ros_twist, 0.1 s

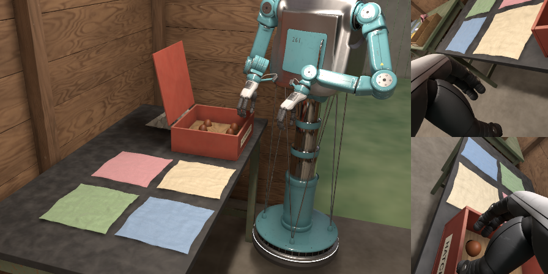R 369 -103 989, 0 0 -100, 100 9 0, 50, tips 15 14 124, 21 79 125, 4 79 125. L 370 99 988, 0 0 -100, -100 9 0, 50, tips 15 -14 124, 21 -79 125, 4 -79 125. Base. Camera 1784 943 1618, -68 -62 -39, -68 73 1

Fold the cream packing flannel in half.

right_twist: {linear: {x: 0.000, y: 0.000, z: 0.000}, angular: {x: 0.00, y: 0.00, z: 0.00}}
right_gripper: {position: 0.050}
right_thumb: {thumb_x: 0.000, thumb_y: 0.000, thumb_z: 0.000}
right_index: {index_x: 0.000, index_y: 0.000, index_z: 0.000}
right_middle: {middle_x: 0.000, middle_y: 0.000, middle_z: 0.000}
left_twist: {linear: {x: 0.000, y: 0.000, z: 0.000}, angular: {x: 0.00, y: 0.00, z: 0.00}}
left_gripper: {position: 0.050}
left_thumb: {thumb_x: 0.000, thumb_y: 0.000, thumb_z: 0.000}
left_index: {index_x: 0.000, index_y: 0.000, index_z: 0.000}
left_middle: {middle_x: 0.000, middle_y: 0.000, middle_z: 0.000}
cmd_vel: {linear: {x: 0.045, y: 0.078}, angular: {z: -0.14}}
